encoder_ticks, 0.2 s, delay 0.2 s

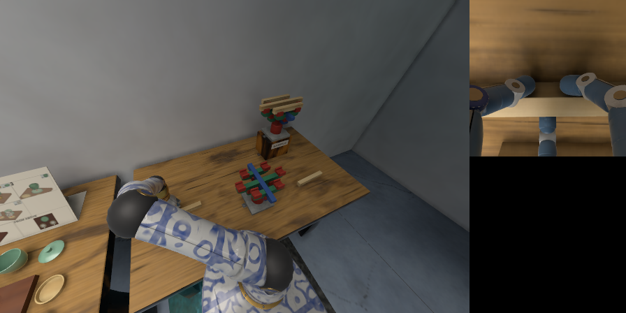R joints -58 58 -38 95 48 45 117, 484 258 24, 0 -1 -100, -49 -87 0, 31, tips 0 -22 147, 20 11 146, -22 13 147. Torso joints 576. Base. Head -24 45. Camera 14 118 803, 65 -29 -70, -41 -91 0
1383,2712,1611,3128,2596,2556,3374,31,0,-22,147,20,11,146,-22,13,147,576,0,0,2048,1773,2558

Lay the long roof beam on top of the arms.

1375,2694,1599,3133,2584,2569,3380,15,0,-20,146,17,10,145,-16,9,145,576,0,0,2048,1773,2558
